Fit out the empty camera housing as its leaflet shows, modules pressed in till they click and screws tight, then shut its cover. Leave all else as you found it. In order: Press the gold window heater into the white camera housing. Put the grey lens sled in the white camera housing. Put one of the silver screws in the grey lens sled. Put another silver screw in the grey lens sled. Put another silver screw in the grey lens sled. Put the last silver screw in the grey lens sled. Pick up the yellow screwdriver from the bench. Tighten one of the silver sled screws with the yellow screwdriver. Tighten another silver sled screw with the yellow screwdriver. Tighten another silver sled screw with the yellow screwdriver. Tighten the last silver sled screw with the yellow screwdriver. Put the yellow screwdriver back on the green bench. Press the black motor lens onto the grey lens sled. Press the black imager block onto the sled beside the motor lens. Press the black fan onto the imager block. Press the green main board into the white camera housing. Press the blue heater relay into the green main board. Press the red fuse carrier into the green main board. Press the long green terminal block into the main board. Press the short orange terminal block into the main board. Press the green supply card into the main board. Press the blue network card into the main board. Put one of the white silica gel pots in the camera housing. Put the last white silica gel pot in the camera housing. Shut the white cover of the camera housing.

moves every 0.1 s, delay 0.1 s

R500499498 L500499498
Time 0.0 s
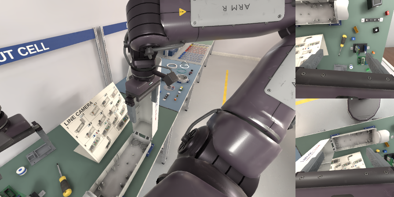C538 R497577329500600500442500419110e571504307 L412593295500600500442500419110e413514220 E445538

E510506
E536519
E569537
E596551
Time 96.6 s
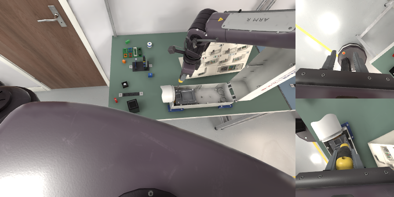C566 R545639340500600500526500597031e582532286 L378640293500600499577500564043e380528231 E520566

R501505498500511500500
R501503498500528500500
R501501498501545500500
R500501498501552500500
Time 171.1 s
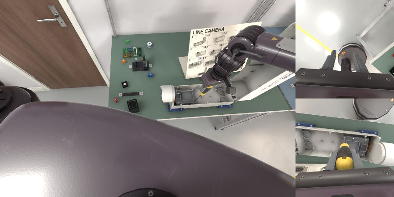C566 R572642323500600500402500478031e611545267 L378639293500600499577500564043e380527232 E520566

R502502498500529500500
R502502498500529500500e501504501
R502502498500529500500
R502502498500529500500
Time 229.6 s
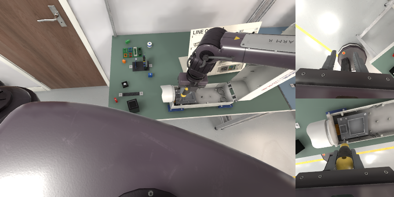C566 R546641320500600500599500486031e598539279 L378639293500600499577500564043e380528232 E520566

R500502500500556500500
R500502499500556500500
R500502499501557500500e499504501 Le500501501
R500502500500557500500
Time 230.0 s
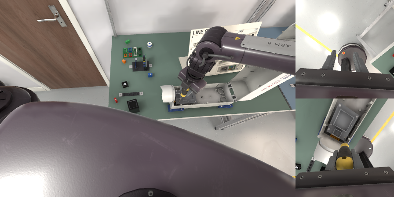C566 R546641320500600500554500416031e599544278 L378639293500600499577500564043e380527232 E520566

R500502500500556500500e497500502
R500502500500556500500e497499502
R501502500500556500500e497498502
R501502500500556500500 Le499503500
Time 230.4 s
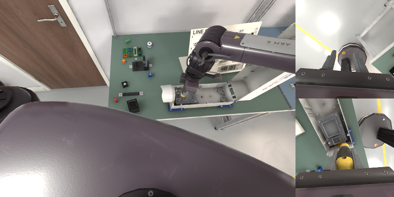C566 R546641321500600500472500404031e599544279 L378639293500600499577500564043e381527232 E520566

R501502500500557500500e499502501
R502502499500556500500e500502500
R502502499501556500500e500500500
R502502499500552500500e501501500
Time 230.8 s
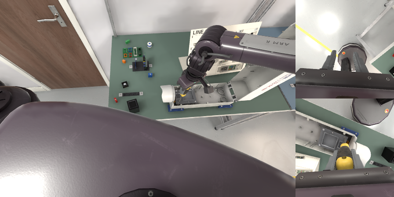C566 R546641322500600500409500459031e599543279 L378639293500600499577500564043e380528232 E520566

R502502499500533500500
hold
hold
hold
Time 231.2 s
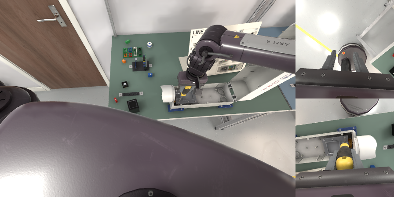C566 R546641322500600500400500497031e599544279 L378639293500600499577500564043e380528232 E520566

R501498498500497500500
R500495498500491500500
R500495498500473500500
R499497497500454501500e496487502
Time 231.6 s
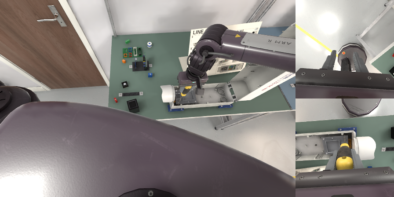C566 R546640322500600500401500485031e599543278 L378639293500600499577500564043e380528231 E520566

R499498497500447501500
R499498497501446500500e493486503
R500499497501445500500
R500499498500445500500e491483503
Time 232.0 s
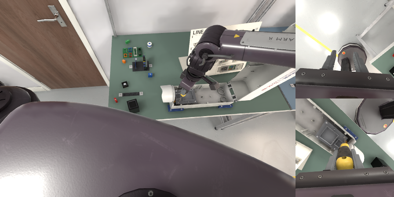C566 R545640321500600500443500418031e597538279 L378639293500600499577500564043e380528231 E520566

R501499497500446500500
R501499497500446500500
R501500497500445500500
R502499497500445500500e491483501
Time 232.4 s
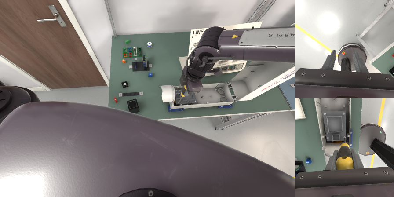C566 R545640320500600500524499403031e594531280 L378639293500600499577500564043e380528231 E520566

R502499498500446501500
R502499498500446501500e496493500
R502499498501446500500e499499500
R503499498501445500500e500500500
